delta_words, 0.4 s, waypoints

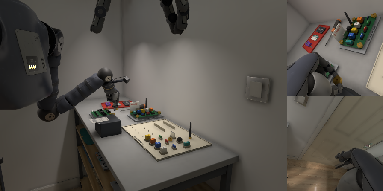R -9 -40 304, 0 100 0, 100 0 6, 96, tips 15 -12 123, 21 106 124, 4 106 125, -13 107 122, -28 104 102. L -158 301 1053, 1 100 -1, -13 -1 -99, 6, tips 15 -33 124, 15 -64 126, 7 -45 62, -11 -43 56, -22 -42 51. Base. Camera 414, 0 21 98, 100 0 0

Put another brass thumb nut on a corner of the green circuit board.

R right 0 L left 82 down 18 away 49 ccw 15 close 6t501484495i502516495m500501501r500500500l500500500 B500500500
